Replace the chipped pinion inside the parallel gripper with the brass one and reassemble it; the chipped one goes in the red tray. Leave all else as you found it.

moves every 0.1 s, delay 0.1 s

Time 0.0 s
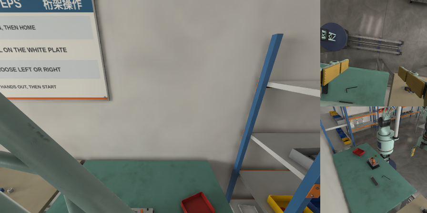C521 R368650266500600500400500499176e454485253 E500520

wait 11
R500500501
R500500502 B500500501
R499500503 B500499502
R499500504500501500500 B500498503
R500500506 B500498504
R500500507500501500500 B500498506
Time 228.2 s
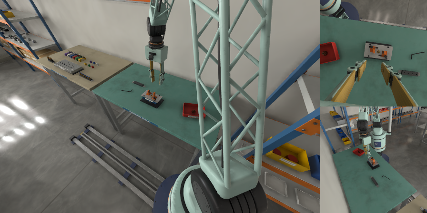C548 R493627427500600499414500551059e520465343 E479548

hold
R499500500500500500500
hold
hold
hold
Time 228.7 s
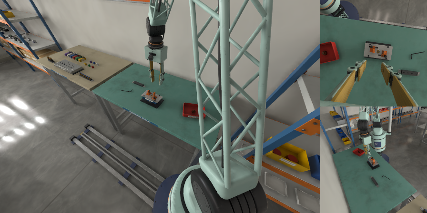C548 R492627427500600500414500551059e519464343 E479548

hold
hold
hold
hold
hold
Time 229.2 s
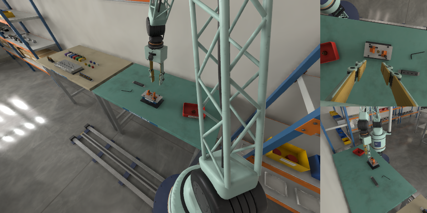C548 R492627427500600500414500551059e519464343 E479548

hold
hold
hold
hold
hold
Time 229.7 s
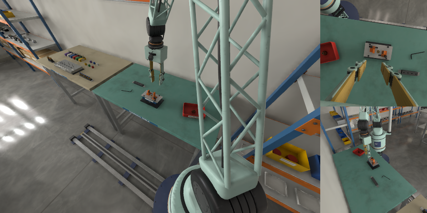C548 R492627427500600500414500551059e519464343 E479548

done
